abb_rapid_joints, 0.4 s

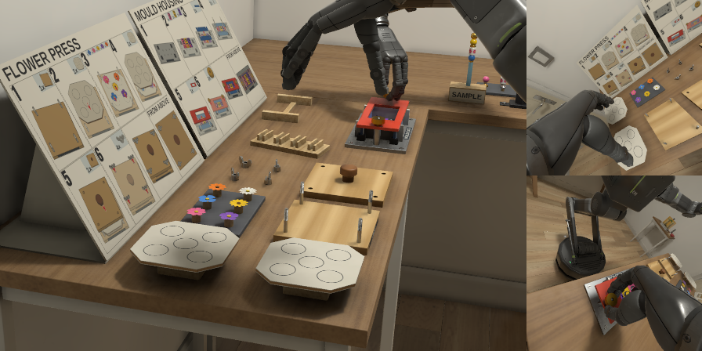R joints 110 55 -105 66 132 -102 -113, 491 -367 867, 0 1 -100, -60 80 1, 21, tips 15 28 125, 24 64 126, 7 64 126, -10 40 66, -21 39 59. L joints 120 64 -75 108 83 -92 42, 499 307 1059, 0 0 -100, -100 0 0, 96, tips 15 12 123, 21 -106 124, 4 -106 125, -13 -107 122, -28 -104 102. Torso joints 176. Base. Camera 333 1354 1340, 23 -90 -37, -97 -25 3
T_ROB_R: MoveAbsJ [110.1,54.6,-104.7,66.1,132.0,-102.4,-113.3], vmax, fine, tool0;
T_ROB_R: g_MoveTo 21.1;
T_ROB_R: Set_thumb [14.5,27.8,124.6];
T_ROB_R: Set_index [23.8,64.2,126.3];
T_ROB_R: Set_middle [6.6,63.6,126.0];
T_ROB_R: Set_ring [-10.1,39.8,66.3];
T_ROB_R: Set_little [-21.2,39.2,59.3];
T_ROB_L: MoveAbsJ [120.3,64.3,-75.2,107.6,83.0,-91.9,42.3], vmax, fine, tool0;
T_ROB_L: g_MoveTo 96.0;
T_ROB_L: Set_thumb [15.1,12.0,123.1];
T_ROB_L: Set_index [21.1,-105.7,124.2];
T_ROB_L: Set_middle [4.0,-106.2,125.3];
T_ROB_L: Set_ring [-12.5,-106.9,121.6];
T_ROB_L: Set_little [-28.1,-104.4,102.2];
Set_torso [175.8];
Set_base [0.0,0.0,0.0];

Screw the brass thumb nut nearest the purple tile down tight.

T_ROB_R: MoveAbsJ [110.3,59.9,-103.6,71.4,132.7,-93.9,-100.2], vmax, fine, tool0;
T_ROB_R: g_MoveTo 2.9;
T_ROB_R: Set_thumb [17.6,50.0,117.4];
T_ROB_R: Set_index [21.8,51.0,121.7];
T_ROB_R: Set_middle [5.7,53.4,120.9];
T_ROB_R: Set_ring [-10.1,39.8,63.3];
T_ROB_R: Set_little [-21.2,39.2,57.3];
T_ROB_L: MoveAbsJ [120.3,64.2,-75.2,107.6,83.0,-91.9,42.3], vmax, fine, tool0;
Set_base [0.0,0.1,0.0];
